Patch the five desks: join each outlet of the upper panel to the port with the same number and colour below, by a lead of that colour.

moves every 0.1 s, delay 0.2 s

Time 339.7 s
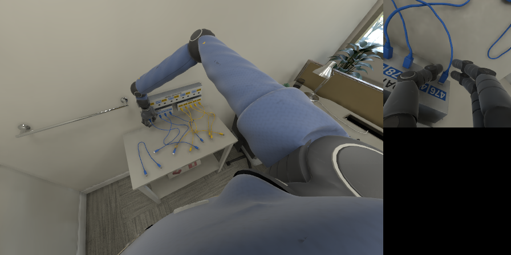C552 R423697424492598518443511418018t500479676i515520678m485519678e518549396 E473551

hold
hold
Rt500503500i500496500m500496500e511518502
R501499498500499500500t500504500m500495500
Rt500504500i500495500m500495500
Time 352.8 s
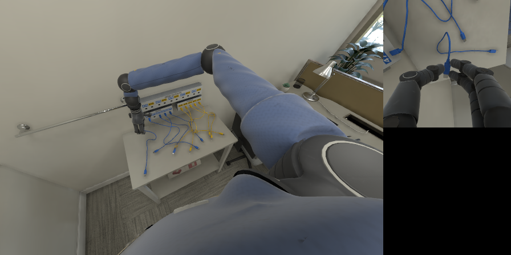C552 R418677393491600500493500400009t500483676i515516678m485514678e530564398 E473551

R516507537500538498500e504493501
R524513539500538498500e510504501
R527515535499537498500e512512501
R525516529499534498500
R519516524500524498500
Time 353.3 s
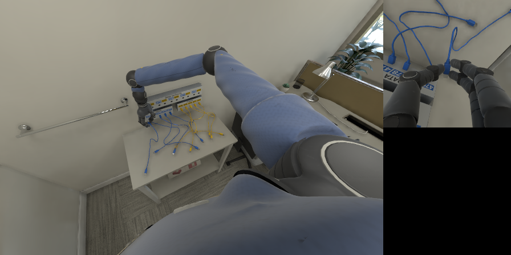C552 R427683414496600504430500429009t500483676i515516678m485514678e534566399 E473551

R512513522500514499500
R503516520t500513495i500488495m500489496
R496517518t500510496i500490496m500491497
R492513517501500500500t500511496i500489496
R492507515t500513495i500488496m500489496
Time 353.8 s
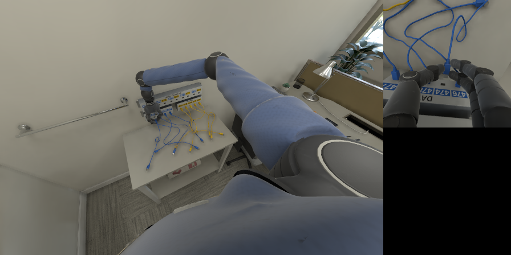C552 R432692426498600503414500448009t500483676i515516678m485514678e533572398 E473551

R495502508i500490496m500490496
Rt500512495i500491497m500491497
hold
hold
hold
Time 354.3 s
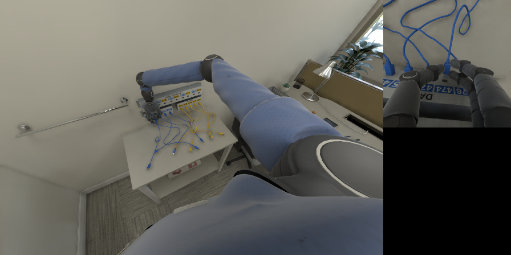C552 R430694430498600504414500448009t500483676i515516678m485514678e530573397 E473551

hold
hold
R499499500
R498500502501501499500
R497500504
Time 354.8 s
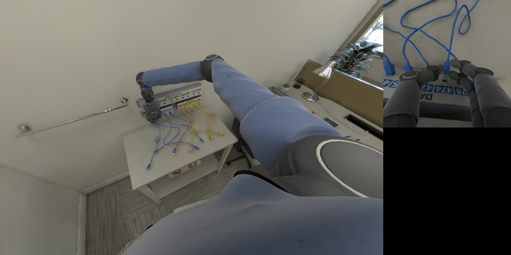C552 R430694430498600504414500448009t500483676i515516678m485514678e530573397 E473551

R496499505
R497498505500499500500
R497498505500498500500
R498498505501497500500
R498498506501496500500t500513495i500490496m500490496
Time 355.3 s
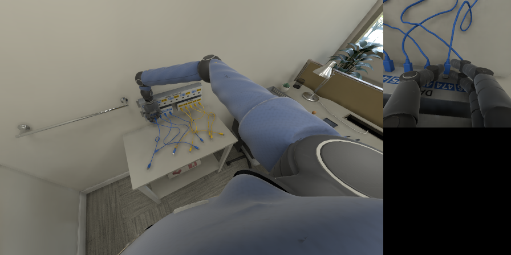C552 R429695433499600504415501448009t500483676i515516678m485514678e527573396 E473551

Rt500515494i500489496m500489496
R498499504t500516493i500487495m500487495
R498499503498500499500t500517493
hold
hold
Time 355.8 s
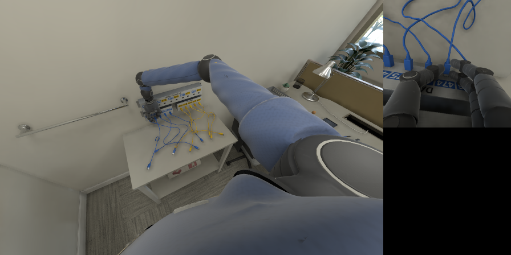C552 R428695435497600506417501444009t500483676i515516678m485514678e527573397 E473551

Rt500513495i500490496m500490496
Rt500504499i500497499m500497499
Rt500499500i500501500m500501500
Rt500498500i500502500m500502500
Rt500497500i500503500m500503500
Rm500503500
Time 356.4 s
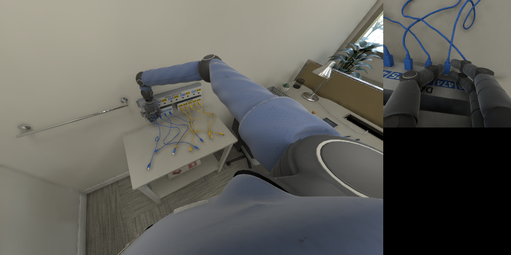C552 R428695435497600507417501444012t500481677i515517678m485515678e528573397 E473551

Ri500502500m500503500
Ri500501500
Rm500503501
R498498500m500504501
R499498498497500499500
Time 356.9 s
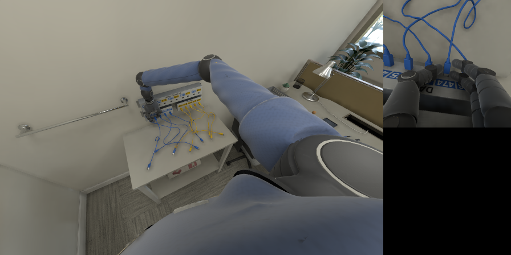C552 R428695435497600507417502444016t500479677i515520678m485516677e528573397 E473551

R501499495499495499500
R503500493502490498500
R505501490503487499500
R506501489505485500500e510496502
R506501490506485500500m500503501e513494502
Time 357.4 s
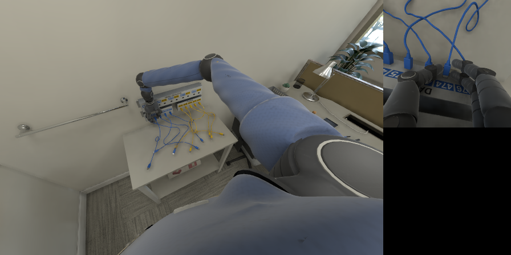C552 R430695432497599510424504435017t500479677i515520678m485518678e531572397 E473551

R506501490506485501500e512495503
R505502490505486501500e515500502
R505501492504488501500e514499502
R503500495502492501500e508500501
R501500497
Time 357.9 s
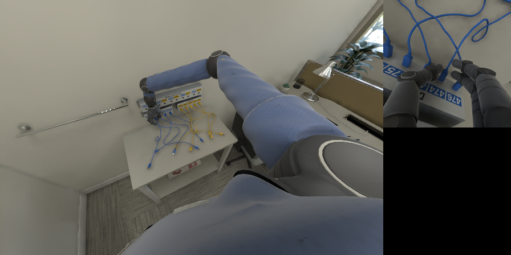C552 R432697429492598518443511418018t500479677i515520678m485520678e538569399 E473551

Rt500499500m500501500
hold
hold
Rm500501500
hold
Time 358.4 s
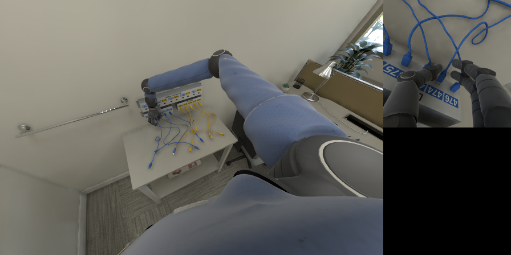C552 R433697428491598518446510417018t500478677i515520678m485519678e540569399 E473551

hold
R501499499t500506500i500495500m500496500
R503499499
Ri500495500m500496500
R501499499t500506500i500495500m500495500
Rt500505500i500494500
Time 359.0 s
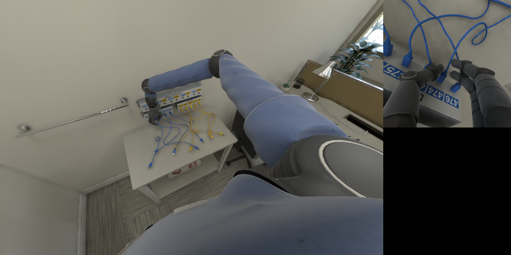C552 R433697428491598518446510417012t500482677i515517678m485517678e540569399 E473551

R499499499t500505500i500494500m500495500
R496497499t500500499i500493499m500495500
R494495499i500493499m500495500
R493495503i500493499m500501500
R494496507i500493499m500501500
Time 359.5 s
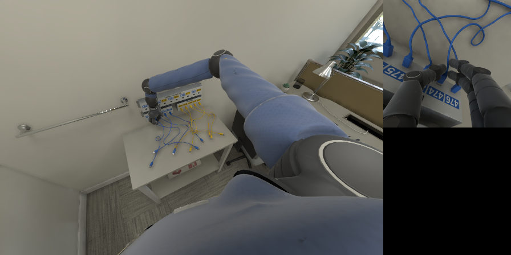C552 R433697428491598518446510417001t500487677i515511679m485510678e539569399 E473551

R494498509i500496499m500498499
R494498510t500513494i500488494m500486494
R494498510t500527486i500478488m500474488
R494497509t500536478i500471483m500465482
R494497507t500534479i500474485
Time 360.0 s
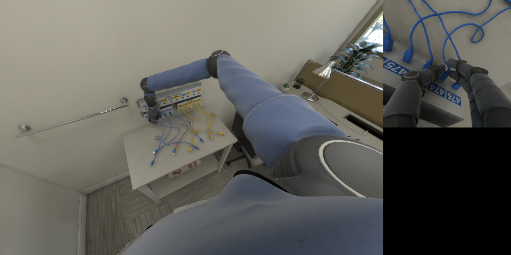C552 R431697432491598518446510417001t500486676i515507678m485515679e536569399 E473551

R494498505
R493499504t500532480
hold
R493499504i500477487
hold
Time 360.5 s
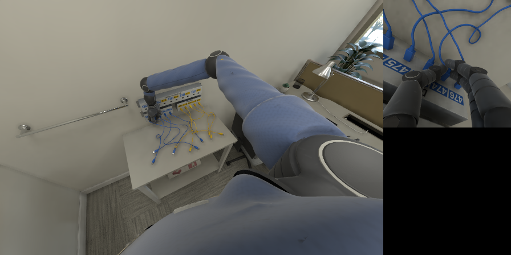C551 R430697433491598517446510417000t500489675i515503676m485515679e535570399 E473551

hold
R496498501t500529483i500480489m500469485
R499496497t500513493i500495496m500484492
R500489495501500500500t500494500i500513501m500501497
R502480493t500488501i500519502m500508498
R505471487t500488501i500519502m500509499
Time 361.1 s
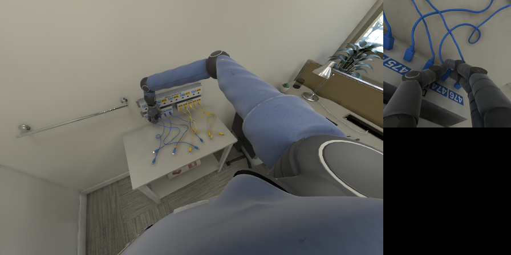C552 R431697432491598518445510417000t500487675i515505676m485515679e537569399 E473551

R507469480i500515501e512483503
R508478471500497500500t500497501i500505501m500503501
R506489465499492499500i500499500
R503498465498480498500t500501500i500497500m500499500
R501505466497469498500m500499500
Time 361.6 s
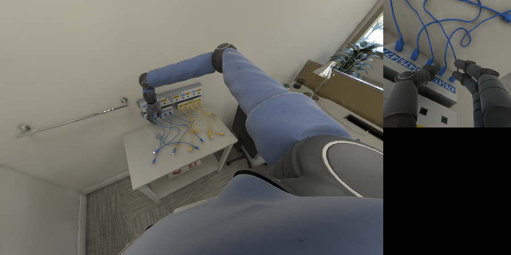C552 R434685422490598519448511415027t500475677i515526678m485523678e544562400 E473551

R499510461497463497500e500499500
R499513455497462497500e495497500
R498513451497461496500
R499513451498461496500
R498512452499461496500
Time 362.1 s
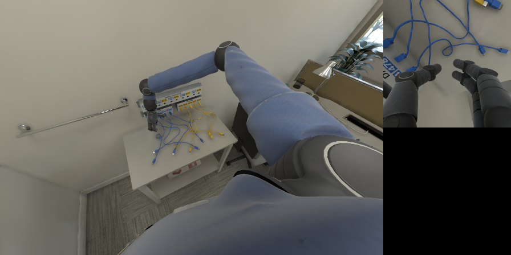C552 R435690401487599507505508400024t500476677i515523678m485523678e543560400 E473551

R499514452499461496500
R499514452499461496500e471499496
R498514453500461496500e468497495
R498512456501461496500e467498494
R499512461502462496500e466497493
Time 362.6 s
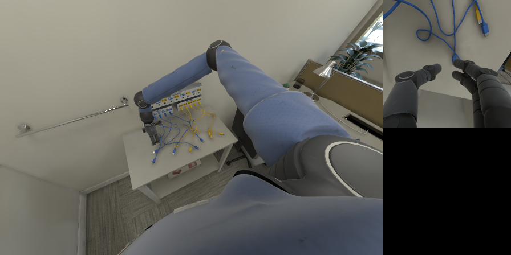C552 R434698376493600499570504429024t500476677i515523678m485523678e530559399 E473551

R499509470502465497500
R499508478502471498500
R499512478501483498500
R499518476500494499500
R500522482
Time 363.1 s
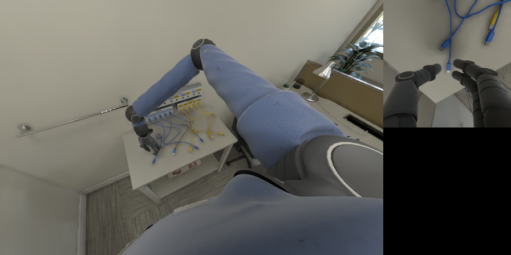C552 R434704360500600500599501483024t500476677i515523678m485523678e516559396 E473551

R500522490
R499513496
hold
hold
hold
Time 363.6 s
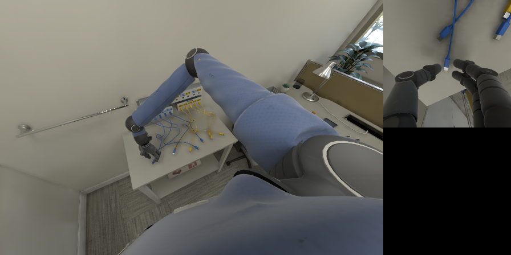C552 R434714354500600500599500485024t500476677i515523678m485523678e513566394 E473551

R500508498
R501517498500501500500t500503499i500498499m500497499
R501520498t500502500i500498500m500498500e497515497
R500517498t500503499m500498499e497513497
R500515498t500505498i500496499m500496499e499511498
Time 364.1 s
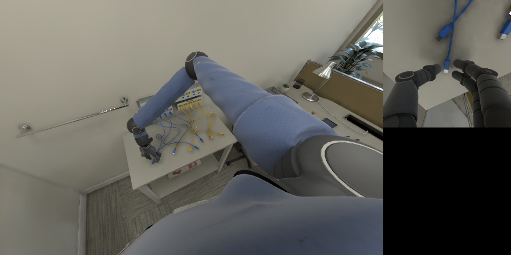C552 R434720354500600500599500484021t500477676i515522677m485521678e512570393 E473551

R501513498t500501500i500499500m500499500
R500507499t500503500i500498500m500498500
Rt500496502i500502501m500502501
Rt500500501i500499500m500499500
Rt500503499i500496499m500497499
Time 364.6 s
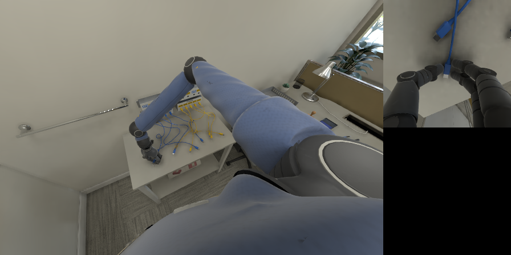C551 R434725354500600500599500484015t500481675i515520677m485519677e511573393 E473551

Rt500504499m500496499
Rt500505498i500495499m500495499
R501501499
hold
Rt500505499
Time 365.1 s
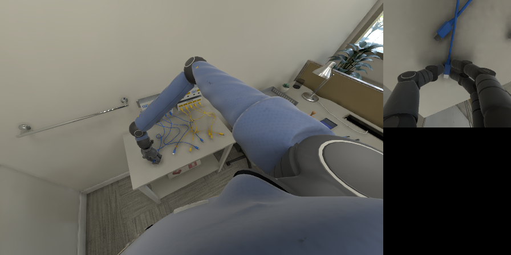C552 R434725354500600500599500484011t500483675i515517676m485516677e511573393 E473551

hold
hold
R500500499
R500499499
Ri500496499m500496499
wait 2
R500494498t500510496i500492497m500493497
R500489498t500508497i500493498m500494498
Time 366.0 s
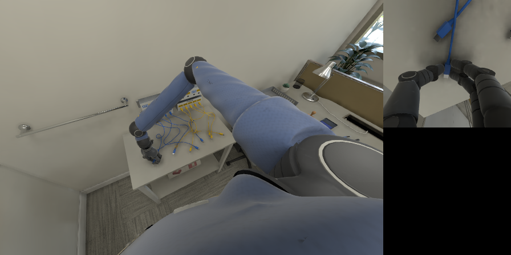C552 R434725354500600500599500484011t500483675i515517677m485516677e511573393 E473551

R500486499t500509497m500493498
R500486499i500493498
R500491499i500492498
hold
hold
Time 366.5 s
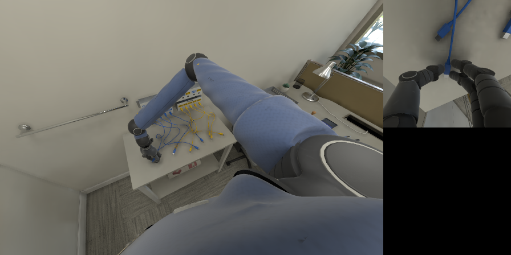C552 R434719354500600500599500484010t500484675i515517677m485515677e512569393 E473551

R499499499
R499498499
R500493499
R500488498
R500483498
R499478499
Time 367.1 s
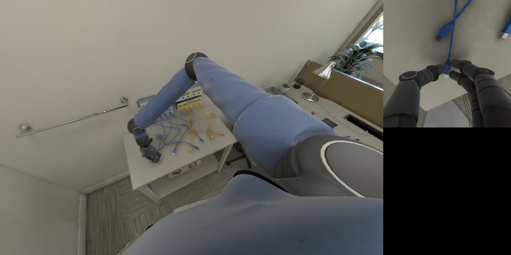C552 R434718354500600500599500484009t500484675i515516677m485515677e513568394 E473551

R498471505
R498467510500503500500e507476504
R498472513500513500500
R498479516500525500500
R497482522500533500500t500510496i500491497m500492497
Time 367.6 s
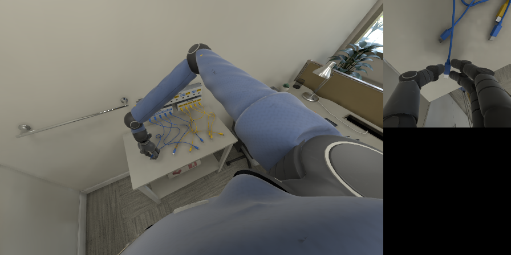C552 R434706356500600500598500483009t500484675i515516677m485515677e515560395 E473551

R496478529500537500500t500512495i500489496m500490497
R495475533500538500500t500514494i500488495m500489496e515494504
R495475533500539500500
R495475534501539500500t500515494i500488495m500489496
R495475533501538500500
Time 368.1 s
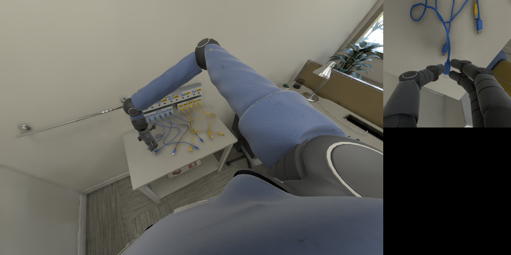C552 R432693371499600500567501426009t500484675i515516677m485515677e525556398 E473551

R495474534501538500500
R495475533501539500500e505495502
R495475533501539499500
R495474533501539499500
R495473533501538500500e497484501
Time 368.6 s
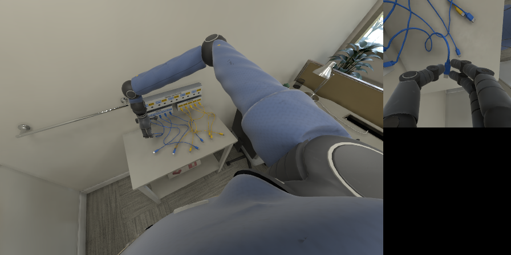C552 R430681388499600501509501400009t500484675i515516677m485515677e530553399 E473551

R496476532501538500500
R495478530501538500500
R496484525501538499500e488478497
R496486520501534499500e485467496
R496487516501528500500e487477496
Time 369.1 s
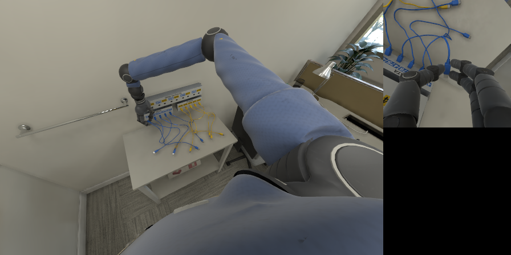C552 R428669407501600502436502423009t500484675i515516677m485515677e528546398 E473551

R496491518501516500500
R494492524501506500500
R492498525t500512495i500490496m500491496
R491507521t500509496i500492497m500493497
R491508517t500510496i500491497m500492497
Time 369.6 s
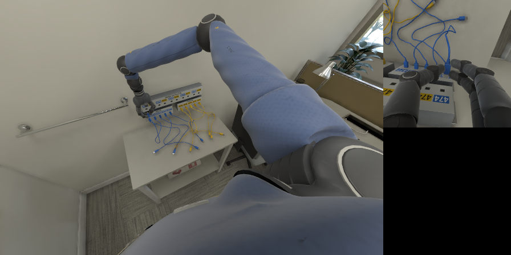C552 R425664419502600503414503449009t500484675i515516677m485515677e523540397 E473551

R492505513i500492497m500493497
R495502506
R499500501t500510496
hold
hold
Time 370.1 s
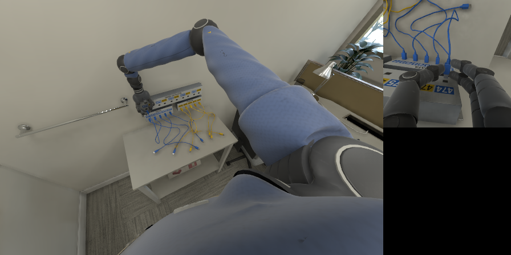C552 R422667426502600502414503449009t500484675i515516677m485515677e518542396 E473551

hold
hold
hold
hold
hold
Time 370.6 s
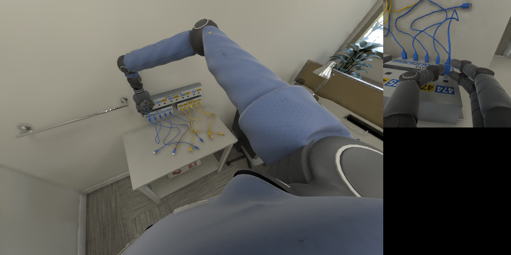C552 R422667426502600503414503449009t500484675i515516677m485515677e519542396 E473551

hold
hold
hold
hold
hold
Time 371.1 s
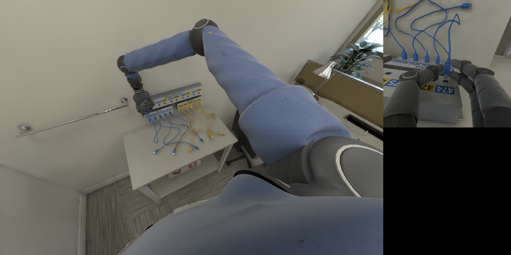C552 R422667426502600503414503449009t500484675i515516677m485515677e519542396 E473551

hold
R498498500
R497498501499500501500
R496498503
R497499505
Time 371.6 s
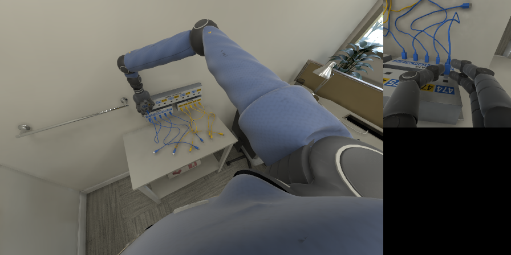C552 R421667426502600503414503449009t500484675i515516677m485515677e518543396 E473551

R497498505
R497498504501499500500
R497498505501497500500
R498498505500496500500i500490497m500492498
R498498504500497500500t500512495i500489496m500491497
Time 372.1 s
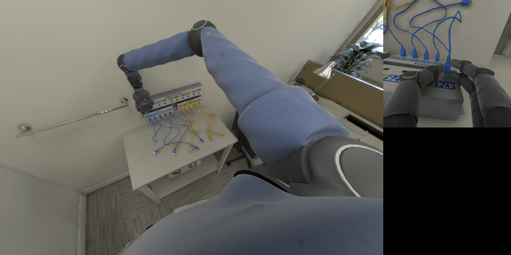C552 R420667429501600502415502448009t500484675i515516677m485515677e517543395 E473551

R498499502t500514494i500488495m500489496
Rt500515494i500487495
Rm500489496
hold
Rt500511496i500490497m500491497
Rt500504499i500497499m500497499
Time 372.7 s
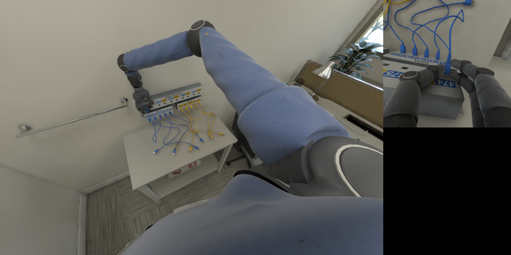C552 R420667431501600502417502444009t500484675i515516677m485515677e515543396 E473551

Rt500499500i500501500m500501500
Rt500498500i500502500m500502500
Rm500502500
hold
hold
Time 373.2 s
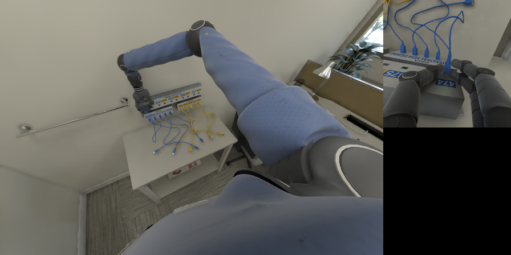C552 R420667431501600502417502444013t500482676i515518678m485516677e515543395 E473551

R498498499
R499498497501500500500t500500499m500502500
R501499495503495500500e501496500
R503500492505490501500e505492501
R505501489506487501500m500501501e512495503
R507501489506486502500e515497504
